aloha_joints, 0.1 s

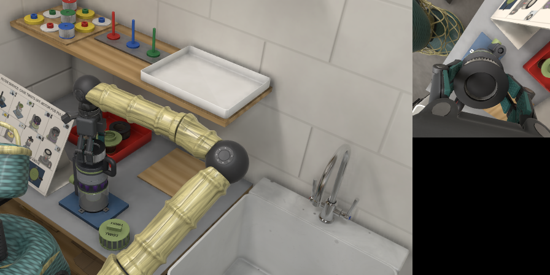R joints 128 27 87 111 -54 -92 -15, 538 41 239, 0 -1 -100, 99 15 0, 84. Torso joints 398. Base. Camera -576 -673 1261, 78 23 -58, 35 -93 10
[2.228, 0.478, 1.513, 1.933, -0.939, -1.609, -0.270, 0.75, 0.398, 0.000, 0.000, 0.000]

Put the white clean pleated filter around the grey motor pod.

[2.217, 0.481, 1.508, 1.948, -0.951, -1.596, -0.263, 0.72, 0.399, 0.000, 0.000, 0.000]
